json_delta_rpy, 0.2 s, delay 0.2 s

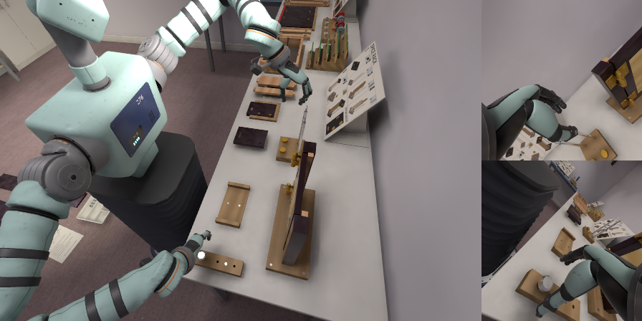R 302 -245 93, 0 0 -100, 17 98 0, 81, tips 13 -9 104, 20 84 106, 5 87 105. L 498 169 362, 0 -1 -100, -100 0 0, 36, tips 13 -15 105, 18 -63 105, 4 -64 105. Base. Camera 516 -396 795, -20 58 -79, 96 26 -6

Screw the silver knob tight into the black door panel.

{"right": {"position": {"x": -0.1, "y": 0.3, "z": -10.8}, "grip": 0.61, "thumb": {"thumb_x": 0.1, "thumb_y": 5.5, "thumb_z": 0.6}, "index": {"index_x": -0.2, "index_y": -7.9, "index_z": 0.1}, "middle": {"middle_x": 0.0, "middle_y": -7.5, "middle_z": 0.0}}}
